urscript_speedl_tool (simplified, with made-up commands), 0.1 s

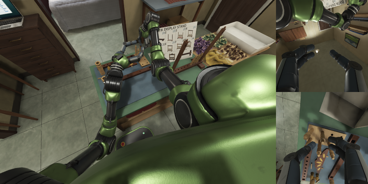R 45 530 770, 0 100 0, 72 0 -69, 33, tips 0 -25 146, 12 24 147, -12 25 147. L -1 311 442, 74 -23 63, -67 -27 69, 39, tips 0 29 145, 12 -28 146, -12 -27 146. Base. Head -26 61. Camera 673, 0 88 48, 100 0 0

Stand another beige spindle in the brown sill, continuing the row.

right: speedl(in_tool([0.001, 0.001, 0.057, 0.00, 0.00, 0.00]), a=5)
right: rq_move(208)
right: set_thumb([0.000, 0.000, 0.000])
right: set_index([0.000, -0.012, 0.000])
right: set_middle([0.000, 0.000, 0.000])
left: speedl(in_tool([0.000, 0.000, 0.000, 0.00, 0.00, 0.00]), a=5)
left: rq_move(175)
left: set_thumb([0.000, 0.000, 0.000])
left: set_index([0.000, 0.000, 0.000])
left: set_middle([0.000, 0.000, 0.000])
set_base([0.000, 0.000, 0.00])
set_head([0.00, 0.00])
